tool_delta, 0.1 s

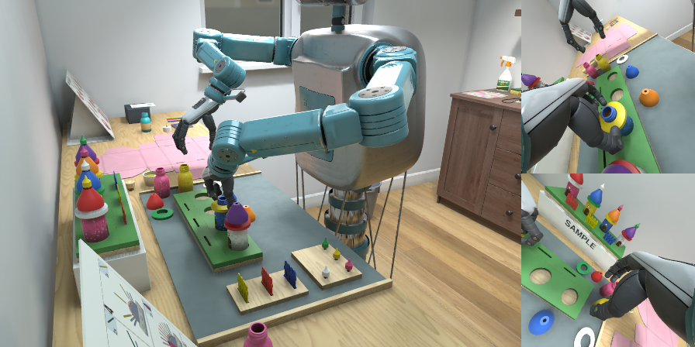R -177 351 1068, 0 100 -1, -92 -1 -39, 62, tips 15 8 125, 21 85 125, 4 85 125. L -94 429 866, 10 99 9, 62 1 -78, 32, tips 16 -15 110, 16 -78 111, 6 -45 63. Base. Camera 520, 0 37 93, 100 1 0

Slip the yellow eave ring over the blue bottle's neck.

Rt500500500i500500500 L500500500500500500503t500503504i500497504m500500500
